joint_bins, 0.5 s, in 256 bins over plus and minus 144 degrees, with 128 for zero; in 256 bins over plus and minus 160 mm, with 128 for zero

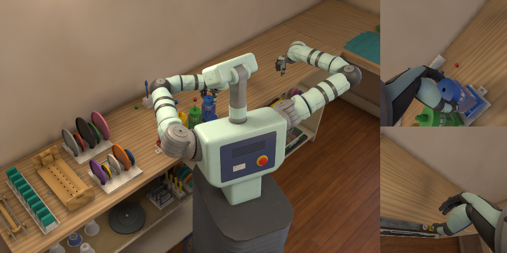R joints 70 114 -60 113 104 -58 50, 484 -459 202, 1 0 -100, 99 -13 1, 30, tips 13 18 104, 20 61 105, 6 61 105. L joints 105 20 -77 97 106 -128 161, 479 -71 136, 0 0 -100, -94 -33 0, 52, tips 13 -6 105, 20 -71 105, 6 -71 105. Torso joints 187. Base. Camera -902 561 1361, 68 -26 -68, -36 -93 0

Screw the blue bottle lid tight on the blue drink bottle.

128 128 128 128 128 128 128 96 128 128 128 128 128 128 128 128 128 118 132 137 135 114 135 102 106 128 113 126 127 134 127 127 134 126 127 128 128 128
